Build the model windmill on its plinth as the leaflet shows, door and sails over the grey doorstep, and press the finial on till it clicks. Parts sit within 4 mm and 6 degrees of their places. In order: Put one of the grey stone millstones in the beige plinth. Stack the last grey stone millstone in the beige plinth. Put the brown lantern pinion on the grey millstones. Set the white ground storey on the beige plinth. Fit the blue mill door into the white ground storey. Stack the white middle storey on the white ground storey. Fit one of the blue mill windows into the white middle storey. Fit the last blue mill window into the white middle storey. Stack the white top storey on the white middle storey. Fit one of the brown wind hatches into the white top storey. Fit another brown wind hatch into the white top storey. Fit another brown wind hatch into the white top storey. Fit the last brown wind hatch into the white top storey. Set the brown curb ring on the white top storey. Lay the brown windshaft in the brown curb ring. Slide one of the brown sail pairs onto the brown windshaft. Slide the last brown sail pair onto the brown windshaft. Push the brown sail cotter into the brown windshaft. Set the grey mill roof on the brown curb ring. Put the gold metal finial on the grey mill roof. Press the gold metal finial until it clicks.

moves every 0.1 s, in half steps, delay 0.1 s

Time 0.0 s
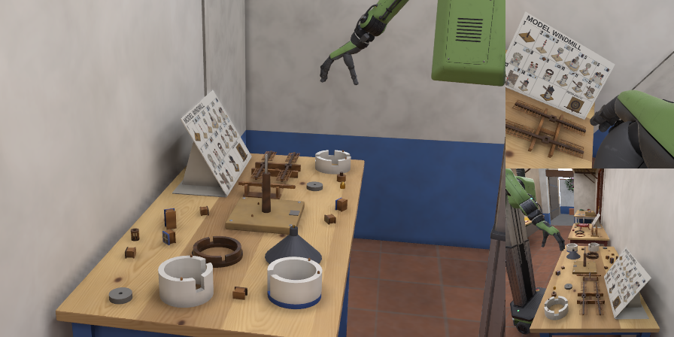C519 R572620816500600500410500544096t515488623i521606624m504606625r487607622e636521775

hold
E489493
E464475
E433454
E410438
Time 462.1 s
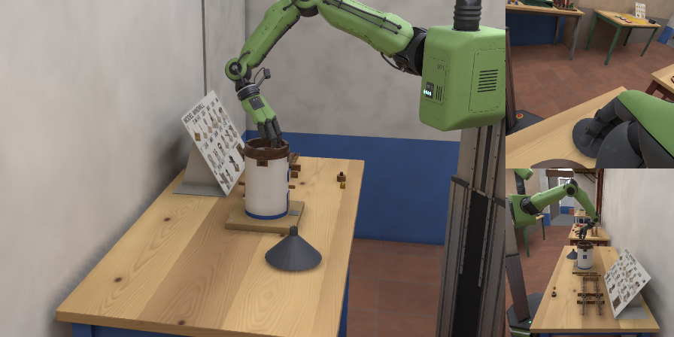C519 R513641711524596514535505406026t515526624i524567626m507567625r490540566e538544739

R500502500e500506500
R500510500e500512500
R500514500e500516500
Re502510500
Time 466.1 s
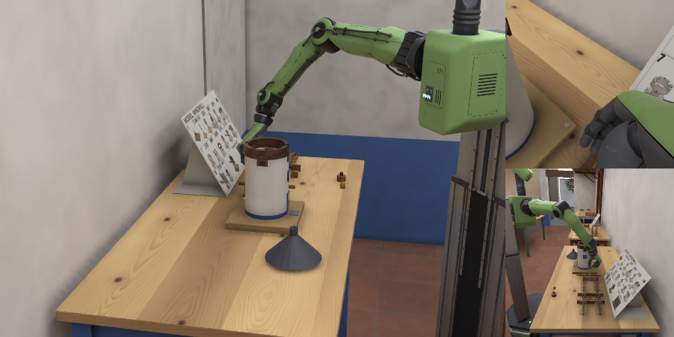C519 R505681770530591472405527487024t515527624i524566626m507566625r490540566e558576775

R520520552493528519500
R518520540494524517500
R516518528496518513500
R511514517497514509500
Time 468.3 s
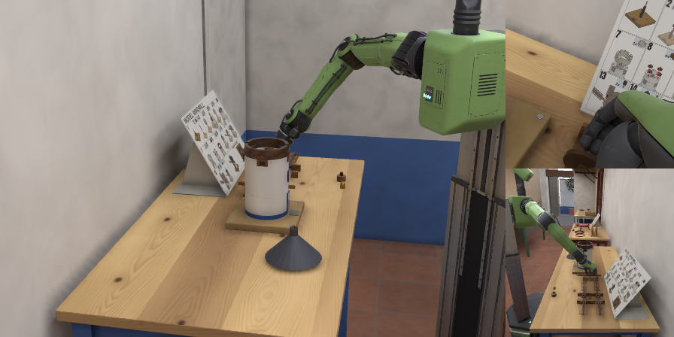C519 R508694772497597474402502521024t515527624i524566626m507566625r490540566e580591786

hold
hold
Rt500503500i500494499m500496500
Rt500504500m500495500
Ri500494500m500495500
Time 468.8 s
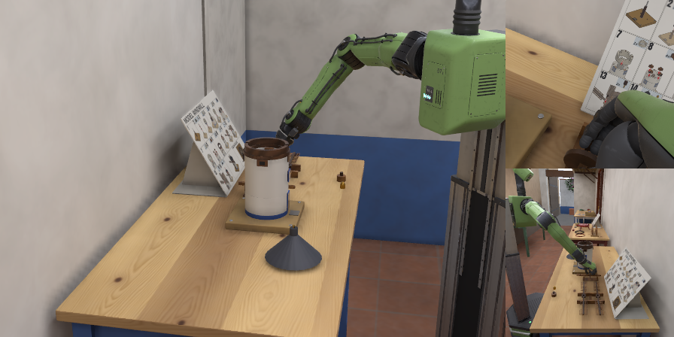C519 R508694772497597474402502521020t515528624i524563625m507564625r490540566e580591786

Rt500504500i500496500m500495500
Rt500503500i500496500m500495500
Rt500503500i500495500m500495500
Rt500504500i500495500m500495500
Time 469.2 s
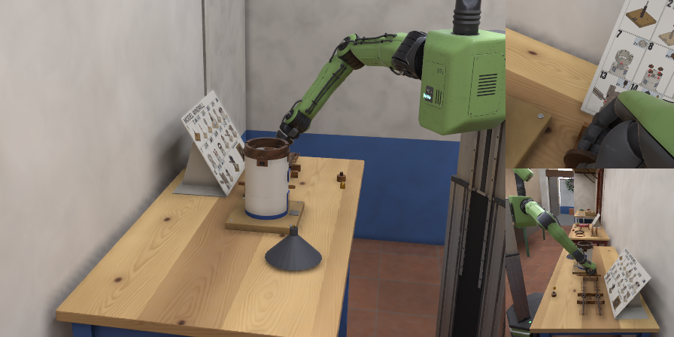C519 R508694772497597474402502521009t515533624i524558625m507558625r490540566e580591786

Rt500504500i500495500m500495500
Rt500504500i500495500m500495500
Rt500502499i499498499m499499499
Rt501508497i498497498m499497497r500500499
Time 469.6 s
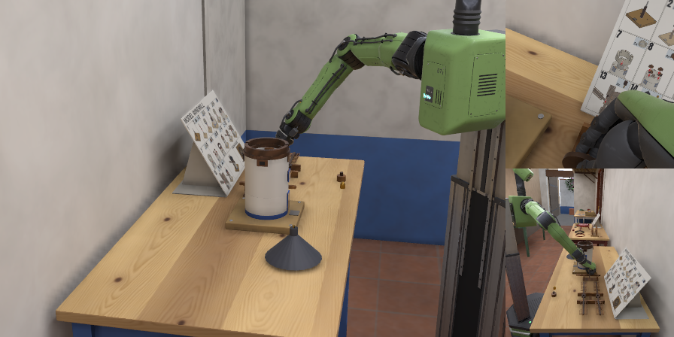C519 R508693772497597474402502521003t515535625i525553626m507553626r490540566e580591786

Rt502514495i498495497m499495496r500500497
hold
Ri499494498m500494498r500500497
Rr500500497
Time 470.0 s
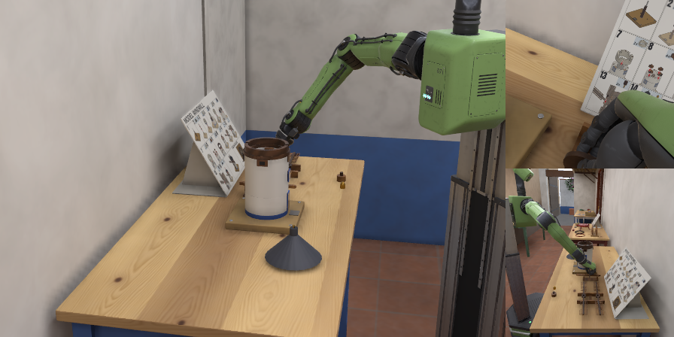C519 R508694772497597474402502521001t515537624i524553625m506553625r490540563e580591786

Rt501512496
Rm499494497r500500497
hold
Rr500501497
R500496500
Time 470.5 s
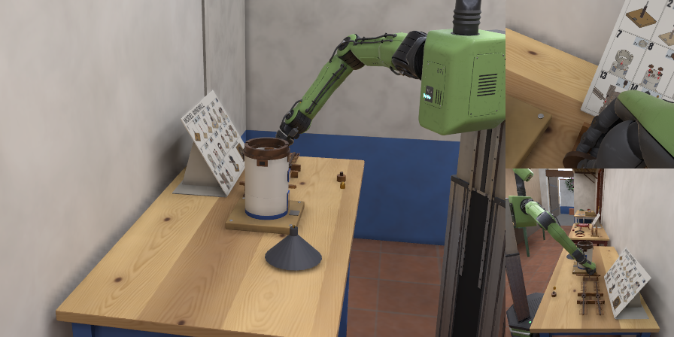C519 R508694772497597474402502521001t515536624i524553625m506553625r490540559e580591786

R500486500e500486500
R500470500r500501499e500470500
R500454500e496456499
R502444498e490446498
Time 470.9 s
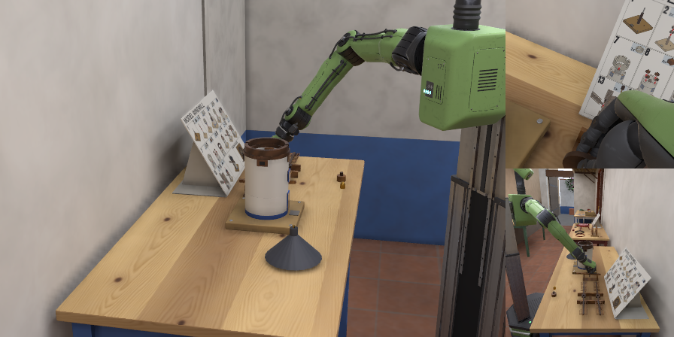C519 R508689772497597474402502521001t515536624i524553625m506553625r490542557e580588786

R502442498r500501499e491446497
R504448499e496452499
R506448501e500456500
R506448501e498454500
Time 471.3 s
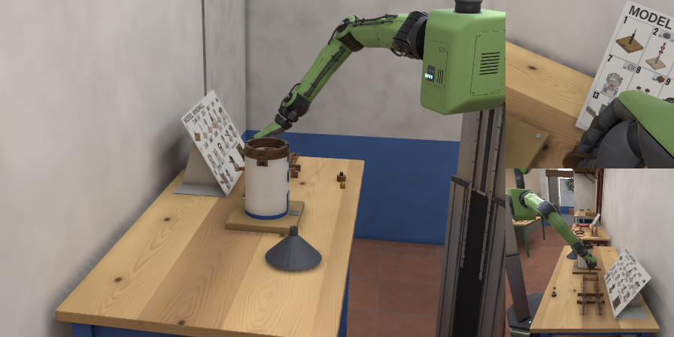C519 R507678772498597474402503521001t515536624i524553625m506553625r490543556e579577786

R506448499e500456500
R504458499e509462503
R504472499e510478502
hold
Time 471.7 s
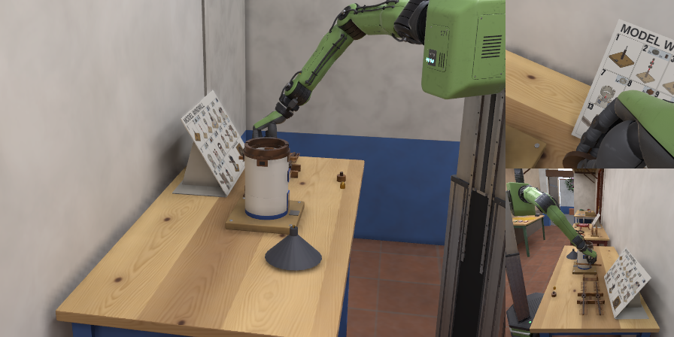C519 R508669772497597474402502521001t515536624i524553625m506553625r490543556e579567786

hold
hold
hold
hold
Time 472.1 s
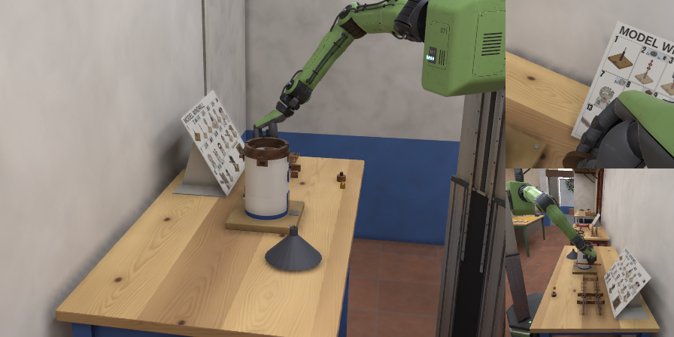C519 R508669772497597474402502521001t515536624i524553625m506553625r490543556e580566786

R502502500
R500510500e500510500
R500516500e500516500
R498512500e500514500
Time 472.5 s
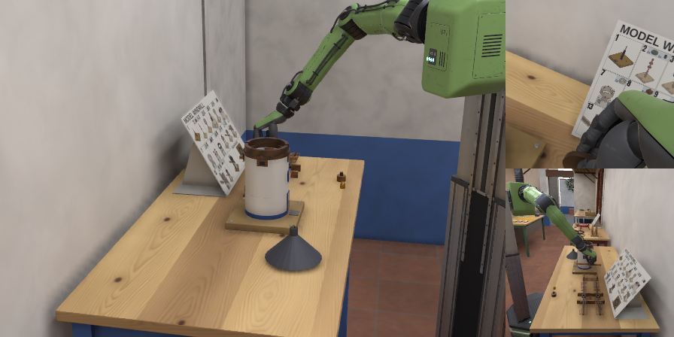C519 R508670772497597474402502521001t515536624i524553625m506553625r490543556e580567786

hold
R500500498
hold
hold
